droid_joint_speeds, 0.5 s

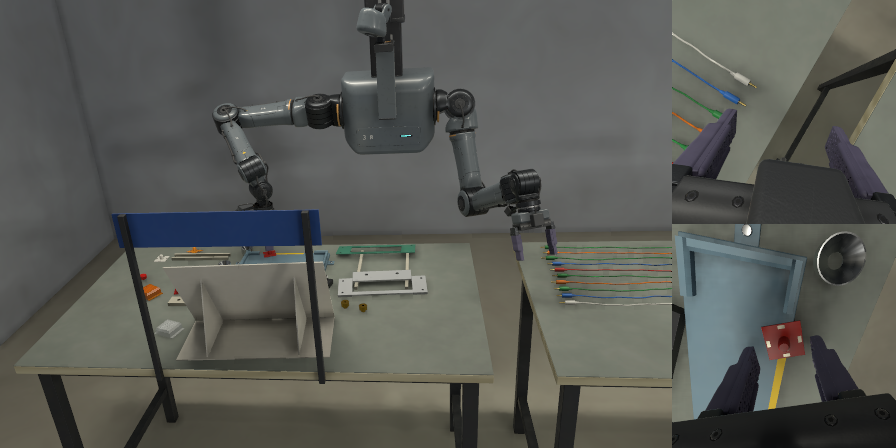R joints 71 92 -100 126 -66 -16 10, 268 -436 55, 0 0 -100, -94 -35 0, 53. L joints 19 6 21 105 -6 -99 4, 553 435 150, 39 15 -91, 34 -94 0, 94. Torso joints 428. Base. Camera 2129 104 958, -90 -14 -40, -12 99 -7

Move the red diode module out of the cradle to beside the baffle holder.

[-0.10, -0.07, -0.07, -0.10, 0.17, -0.06, -0.06, 0.71, 0.00, 0.00, 0.00, 0.00, 0.00, 0.00, 0.00, 0.00, 0.000, 0.000, 0.000, 0.000]
